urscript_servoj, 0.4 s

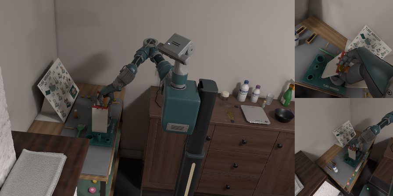R joints 117 67 -119 143 55 -74 87, 418 -175 258, 0 -1 -100, 100 -9 0, 16, tips 14 32 124, 26 62 125, 7 65 125, -10 43 56, -22 42 51. Torso joints 714. Base. Camera 209 1233 1194, -1 -85 -52, -99 -5 10
servoj([2.0365, 1.1657, -2.0836, 2.4903, 0.9523, -1.3000, 1.5142])
rq_move(212)
set_thumb([0.014, 0.032, 0.124])
set_index([0.026, 0.062, 0.125])
set_middle([0.007, 0.065, 0.125])
set_ring([-0.010, 0.043, 0.056])
set_little([-0.022, 0.042, 0.051])
set_torso([0.714])
set_base([0.000, 0.000, 0.0000])

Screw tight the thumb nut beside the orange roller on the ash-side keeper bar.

servoj([2.0363, 1.1668, -2.0840, 2.4893, 0.9519, -1.3011, 1.5151])
rq_move(198)
set_thumb([0.014, 0.029, 0.124])
set_index([0.026, 0.065, 0.125])
set_middle([0.008, 0.068, 0.125])
set_ring([-0.010, 0.043, 0.055])
set_little([-0.021, 0.041, 0.051])
set_base([0.000, 0.000, 0.0005])
